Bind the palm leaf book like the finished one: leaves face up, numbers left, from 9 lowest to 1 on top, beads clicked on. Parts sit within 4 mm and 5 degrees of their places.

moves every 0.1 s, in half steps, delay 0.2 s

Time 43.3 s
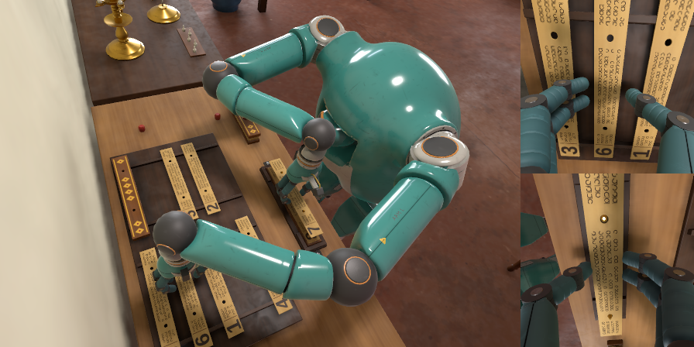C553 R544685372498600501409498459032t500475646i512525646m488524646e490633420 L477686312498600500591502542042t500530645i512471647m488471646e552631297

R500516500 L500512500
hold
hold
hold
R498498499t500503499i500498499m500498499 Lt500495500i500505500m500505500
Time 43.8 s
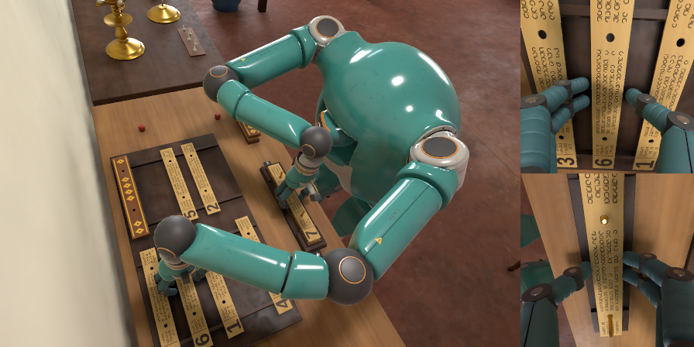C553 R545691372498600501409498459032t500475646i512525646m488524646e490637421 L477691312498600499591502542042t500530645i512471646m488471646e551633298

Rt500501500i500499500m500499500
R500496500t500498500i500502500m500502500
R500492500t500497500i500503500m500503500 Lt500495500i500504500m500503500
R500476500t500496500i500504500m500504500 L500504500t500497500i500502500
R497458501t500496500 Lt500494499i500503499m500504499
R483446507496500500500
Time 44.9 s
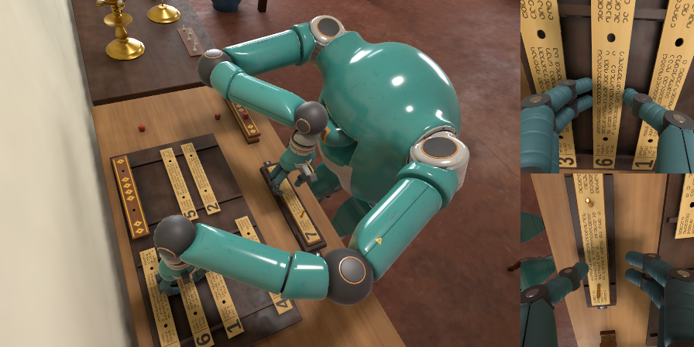C553 R537678375497600495409495459042t500470646i512529646m488529646e484629429 L477690312499600499591502542032t500526645i512476646m488476646e551633298

R406500531481500502500 L538450522
R404500525484500501500 L569468540
R403498518484502501500 L588486552
R402498511484502501500e504496585 L591494555
R402498502486500502500 L591498555
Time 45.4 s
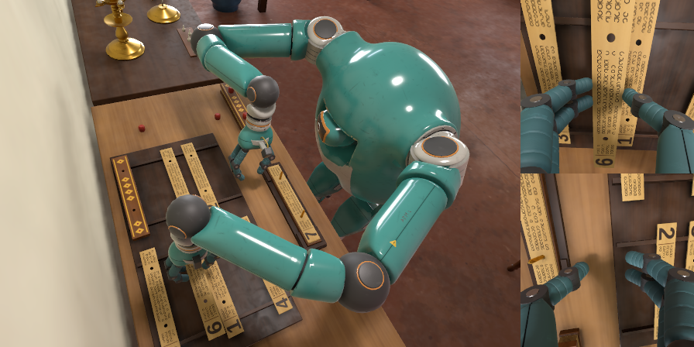C553 R511678384497598478409489461042t500470646i512529646m488529646e477632462 L485678317498600499591502542032t500526645i512476646m488476646e557628293

R402498495486500502500 L591498555
R403500491486502502500 L589500559
R403506491487502503500 L586500564
R408518496488500501500 L580498572
R420530499491500500500 L573498577
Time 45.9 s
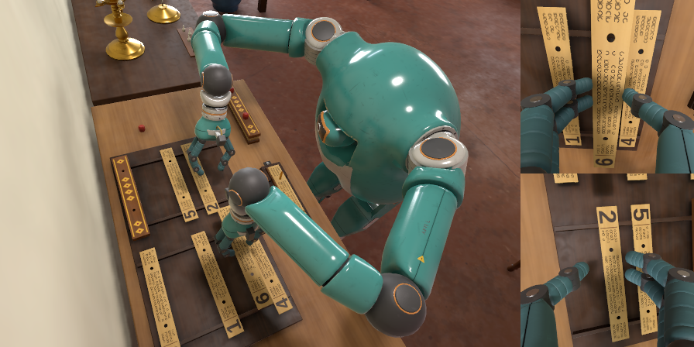C553 R484677384497593465408483464042t500470646i512529646m488529646e479632478 L510678332497600499591503542032t500526645i512476646m488476646e568628285

R440534503495502502500 L562498585e468500519
R461530505496502503500 L553498590
R480518503 L542498593
L531500592
L520500575
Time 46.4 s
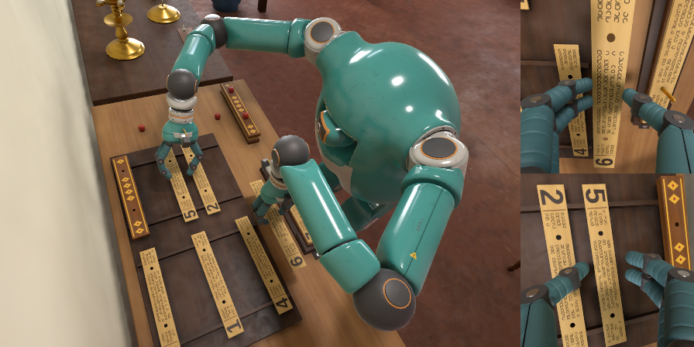C553 R464685384496591458408480466042t500470646i512529646m488529646e480637482 L530677357498600499591502542032t500526645i512476646m488476646e558629291

L511500553
L506500528
L502500510
hold
hold
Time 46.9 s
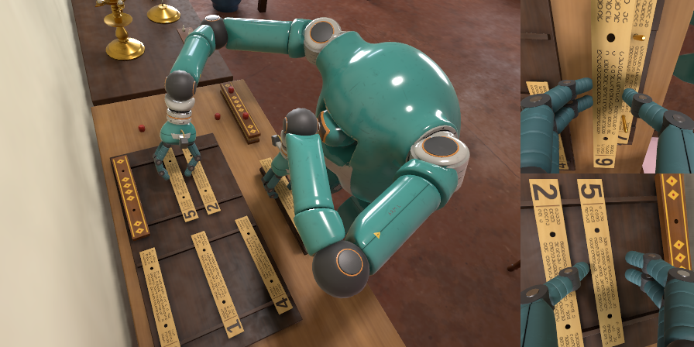C553 R464685384495591458408480466042t500470646i512529646m488529646e480637482 L534677372498600499591502542032t500526645i512476646m488476646e549630300

R500502500507498499500 L515502505
R501506498514498498500 L529506513500502500500
R500508496523498498500 L533506515
R500508496530496499500 L529506513498502499500
R500508496532496498500 L517508506
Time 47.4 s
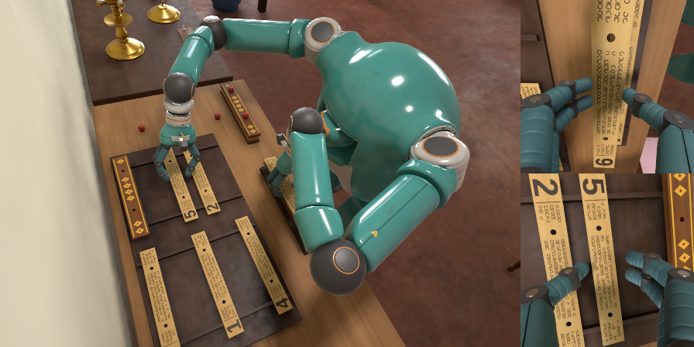C553 R464686384496594465408483464042t500470646i512529646m488529646e479636479 L538678374498600499591502541032t500526645i512476646m488476646e548631301

R500510496534496499500 L505512503
R500510496532498498500 L502514501
R499514497528498498500 L500516500
R501522498516498499500 L500520500
R500530500506498501500 L500526500
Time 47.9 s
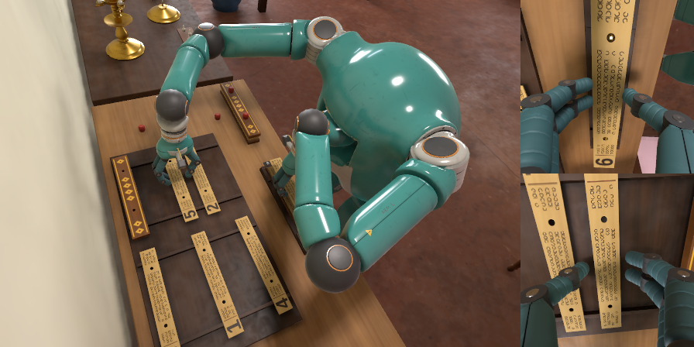C553 R464689384499600496410497457042t500470646i512529646m488529646e477632459 L541682375499600498591502540032t500526645i512476646m488476646e547633303

R499528502502500501500 L499528502
R500522500 L500524500
R501512498 L500514500
R500508500
hold
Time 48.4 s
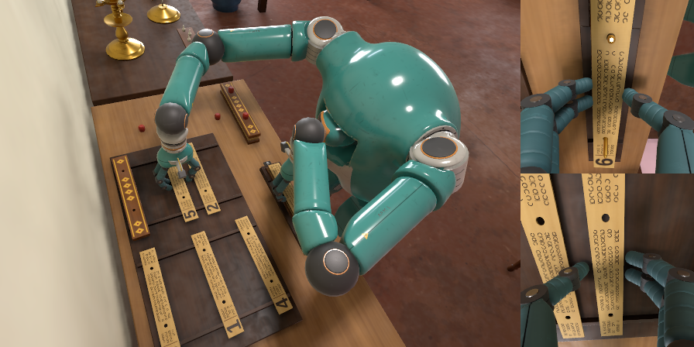C553 R464695384498600499410498457042t500470646i512529646m488529646e478635458 L541688375499600498591502540032t500526645i512476646m488476646e548637303

hold
hold
Rt500504500i500496500m500496500 Lt500496499i500503499m500503499
Rt500505500m500495500 L500498500t500499500i500501500m500501500
Ri500496500 L500496500t500501500i500499500m500499500
Rt500505500i500496500m500496500 L498494499t500502500i500498500m500498500
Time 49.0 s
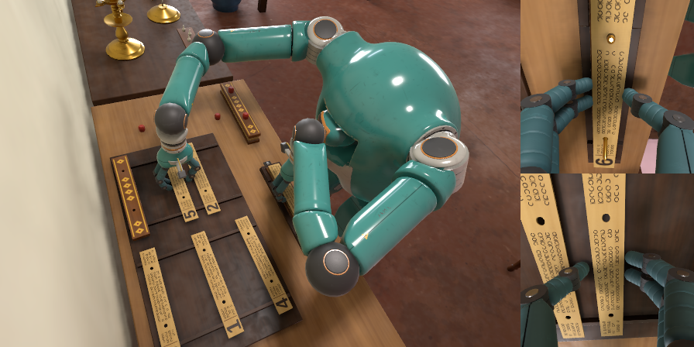C553 R464695384499600500410499457039t500470646i512527646m488526646e478635457 L541688375499600498591502540033t500526645i512476646m488476646e548638303

Rt500503500i500501500m500501500 L498478499t500503500i500496500m500496500
Rt500504499i500498500m500498500 L497458496t500503500i500497500m500497500
Rt500507498i500497499m500496499 L487450482505498503500t500502500m500497500
R498506499 L473452464508498506500i500498500
R498496499 L459472443511498510500e564476436
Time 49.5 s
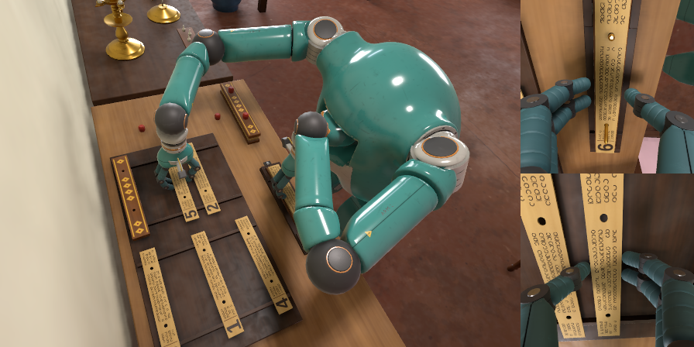C553 R464695384499600500410499457035t500472645i512524646m488524646e478635457 L541681375498600499591502540040t500529645i512473646m488473646e547634303

R498482499 L449492429514498512500m500499500
R500458500 L447502419516498513500
R506442501i500497499 L453502416515496514500
R532442507 L460502412517496515500
R561452513 L465504410519496516500
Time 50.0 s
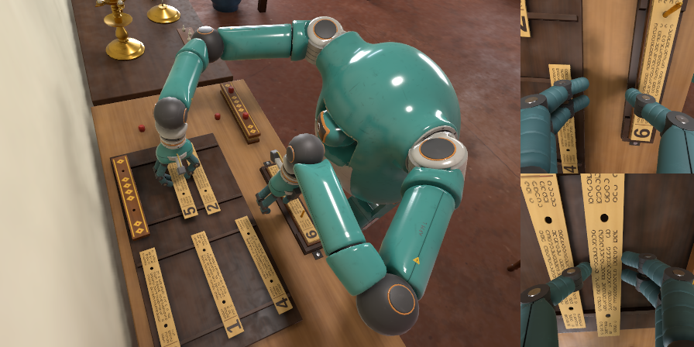C553 R464687384498600499410498457032t500474645i512524646m488523646e477631458 L527676355486598512590507544042t500530645i512471646m488471647e572630283

R580472519 L474512415519496516500
R595492521501502498500 L482522421519496516500
R600500520501502498500 L490528441512498513500
R601500513 L495526461505500507500
R601500504 L498516481
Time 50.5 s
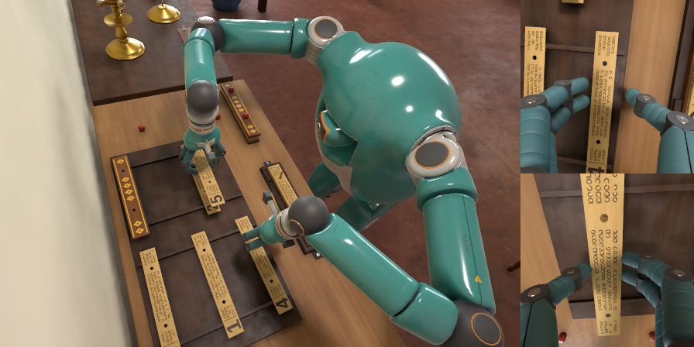C553 R484680388498600499410498457032t500474645i512524646m488523646e477628462 L521679335473593527587511548042t500530645i512471646m488471647e595629276

R601502495501502498500
R599500483
R596500470
R595500459
R588500451
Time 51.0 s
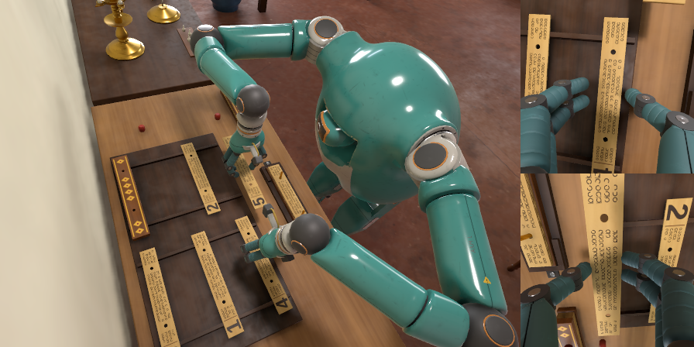C553 R511680387498600499409498458032t500474645i512524646m488523646e478630455 L521682331472592528587513547042t500530645i512471646m488471647e600629275

R580500444
R571500440
R555502449
R536500465
R518500482
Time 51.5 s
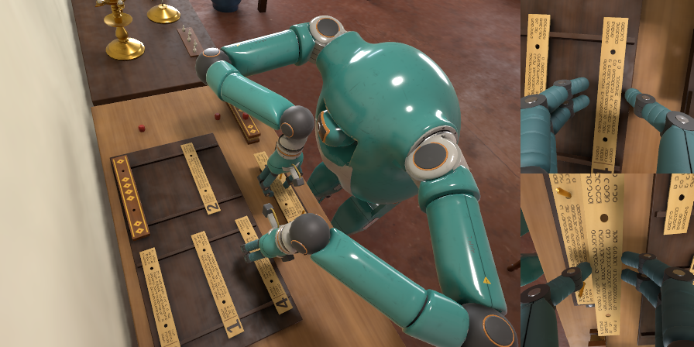C553 R533680372498600500409498458032t500474645i512524646m488523646e484631430 L521682331472592528587512547042t500530645i512471646m488471647e600629275

R505500494
hold
hold
R514500507 L500502500496500495500
R529502515 L499504502489500490500
R532504516 L498506504483500485500
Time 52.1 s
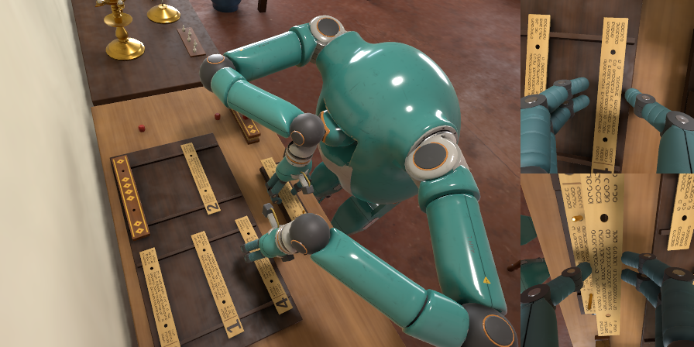C553 R537680369498600499409498458032t500474645i512524646m488523646e488630423 L521682331472592528587512547042t500530645i512471646m488471647e600629275

R529506515 L498508504479502480500e441504510
R516508508 L496510503477502479500
R505510503 L496510503477502479500
R501514498 L498512504477502479500
R501516498 L497514501480502483500
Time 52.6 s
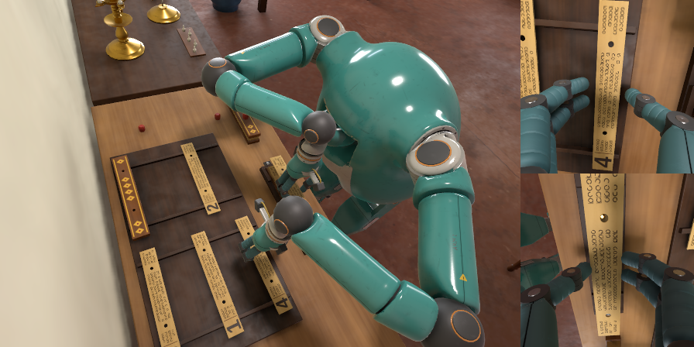C553 R544681372498600499409498458032t500474645i512524646m488523646e489631421 L520684331486598513589507545042t500530645i512471646m488471647e587630278

R500520500 L499522502489500490500
R500524500 L502528501
R500526500 L502526501
R500522500 L500522500
R498512499
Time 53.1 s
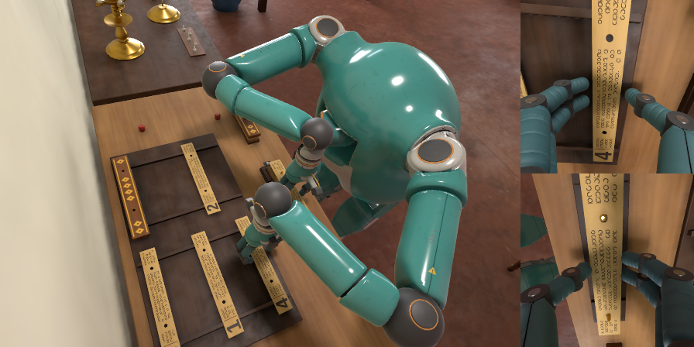C553 R544686372498600499409498458032t500474645i512524646m488523646e489634421 L520689331498600500590502544042t500530645i512471646m488471647e576633282

R498504499502500501500 L500504500
hold
hold
R500498500t500503500i500498500 Li500503500m500503500
Rt500501500i500499500m500499500 Li500504500m500504500
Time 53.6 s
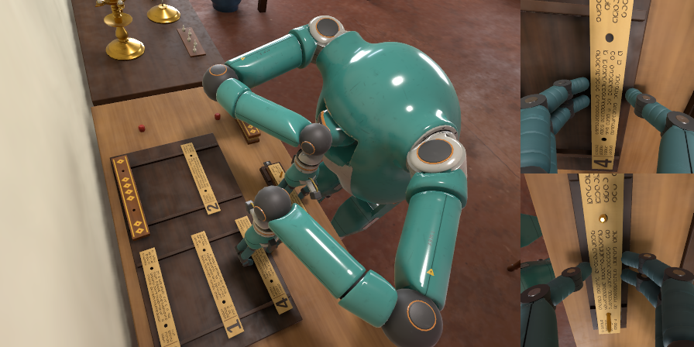C553 R544689372498600500409498458032t500474645i512524646m488523646e489636422 L520691331498600500590502544042t500530645i512471646m488471646e576635282

R500498500t500499500i500501500m500501500
R498492499t500498500i500502500m500502500 Li500504500m500504500
R500472500t500498500i500503500m500503500 Lt500499500i500500501m500500501
R496452503498500499500 Lt500495499i500502500m500502500
R473450518494500499500i500502500m500504500 Lt500494499
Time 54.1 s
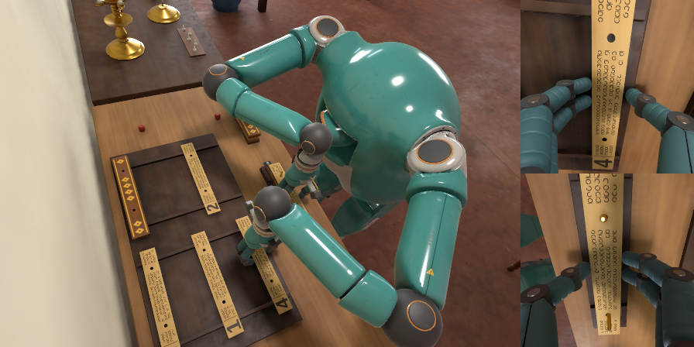C553 R544687372498600500409498458036t500472645i512525646m488525646e489634421 L520691331498600500590502544039t500531645i512475646m488475646e576635282

R446460535487500500500t500499500i500502500 Li500502499m500502499
R423478546482500500500 L500494500t500495499i500504499m500504499
R409492550480502499500i500502500 L500480500t500496499
R403498549480502499500 L500460500
R403500545480502499500 L504448505
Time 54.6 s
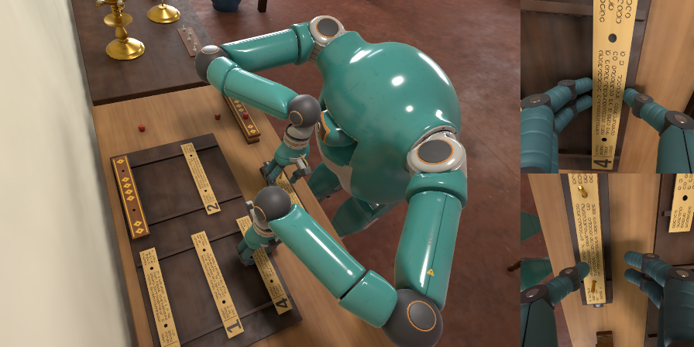C553 R533678378498600491409495459040t500471645i512528646m488528646e482631436 L520691331498600500590502544034t500527645i512476646m488476646e576634282

R401500535480502499500 L526450524498502499500
R395500525479502501500e506498620 L548458547498504499500
R395500512481500502500 L555476564
R395502503482500500500 L553490576500502500500
R398516502485502499500 L540498588501504498500e442506531
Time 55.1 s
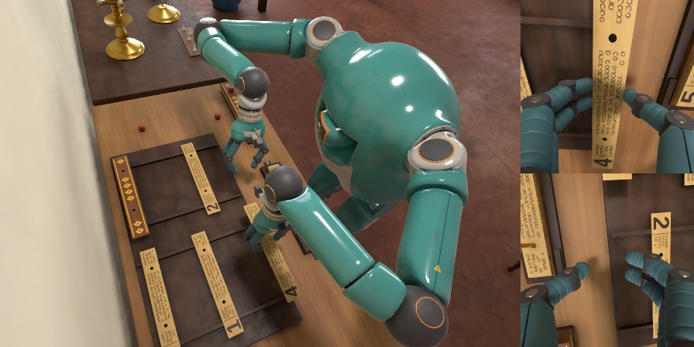C553 R506677388499596472408488462041t500470645i512529646m488529646e478633473 L526679337498600499590502543033t500526645i512476646m488476646e575629282

R407532506488502501500 L526498594e425508542
R432538510493500501500 L513498594e417510557
R454534510496500500500 L501500590
R479520505 L495500572
L494500551
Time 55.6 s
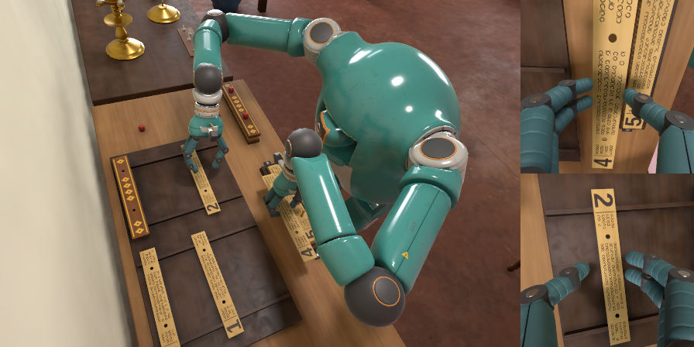C553 R481683390500592460408484464041t500470645i512529646m488529646e482636487 L535678361498600499591502541033t500526645i512476646m488476646e559631291

L496500525
hold
R500500500
hold
L502500501
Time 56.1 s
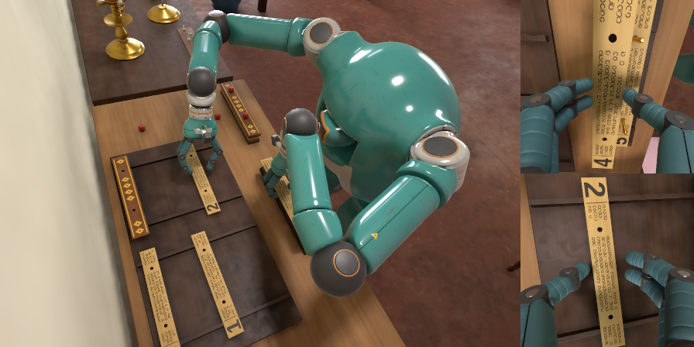C553 R479686391500591459408484465041t500470645i512529646m488529646e482637489 L534678372499600499591502541033t500526645i512476646m488476646e549632301

L514500507
L529502513
L534504513
L528504512
L516508508
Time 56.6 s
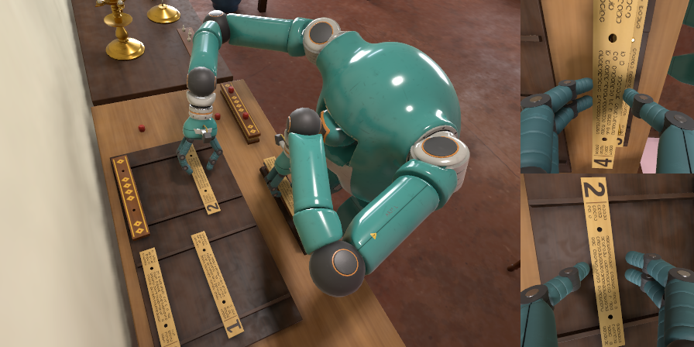C553 R478686391500591459408484465041t500470645i512529646m488529646e482637489 L538678374499600499591502541033t500526645i512476646m488476646e548633302

L505512503
L502514501
L500514500
L500518500
L500524500
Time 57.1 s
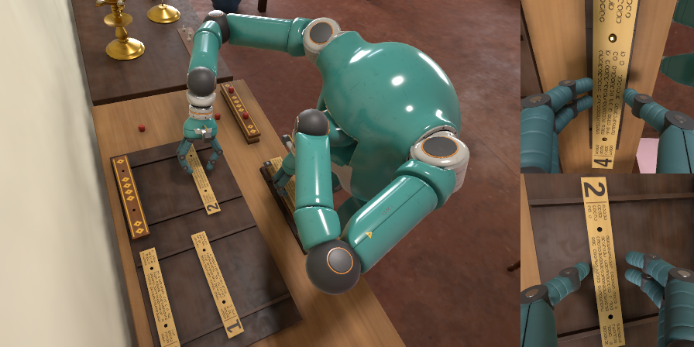C553 R478686391500591459408484465041t500470645i512529646m488529646e482637489 L541681375499600499591501541033t500526645i512476646m488476646e547634303

L500524500
L500520500
L500512500
hold
hold
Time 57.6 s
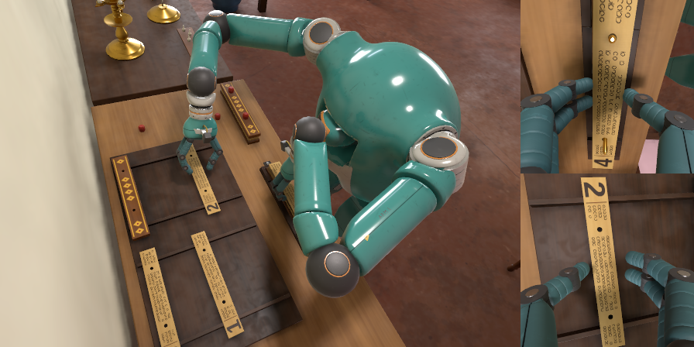C553 R478686391500591459408484465041t500470645i512529646m488529646e482637489 L541687375499600499591501541033t500526645i512476646m488476646e548639302

hold
L500498500t500498500i500502500m500501500
Lt500501500i500501500m500501500
L500496500t500502500i500498500m500498500
L500492500t500503500i500497500m500497500
L500474500
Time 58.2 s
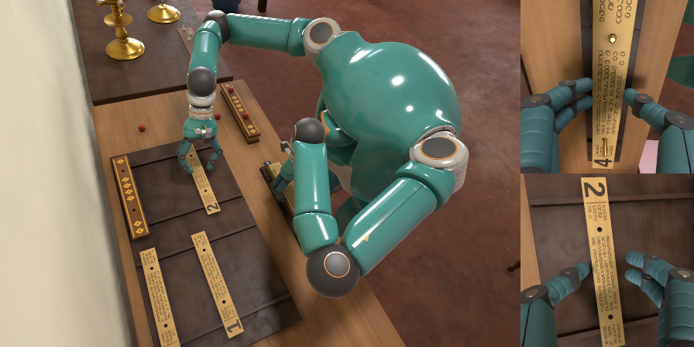C553 R478686391500591459408484465041t500470645i512529646m488529646e482637489 L541687375499600499591501541034t500527645i512476646m488476646e548638302

L496454494499498502500t500501500i500497500m500497500
L479452471502498505500i500497500
L462462447506500510500m500498500
L448478426509500513500t500501500
L439492417511498514500
